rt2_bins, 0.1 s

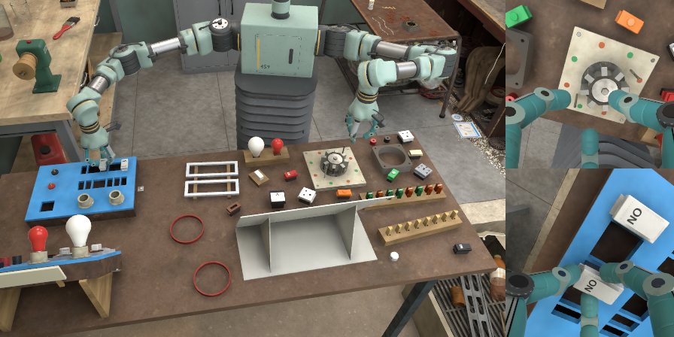R 489 -585 877, 1 0 -100, 96 27 1, 22, tips 0 -18 146, 17 10 146, -17 10 146. L 390 291 1002, 0 0 -100, 89 -45 0, 42, tips 0 29 147, 25 -14 146, -25 -14 147. Base. Camera 1418 45 1903, -68 -7 -73, -11 99 1

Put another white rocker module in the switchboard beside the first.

0 128 128 126 128 128 128 242 128 128 128 128 128 128 128 128 128 128 128 128 128 128 128 179 128 128 128 128 128 128 128 128 128 128 128 128
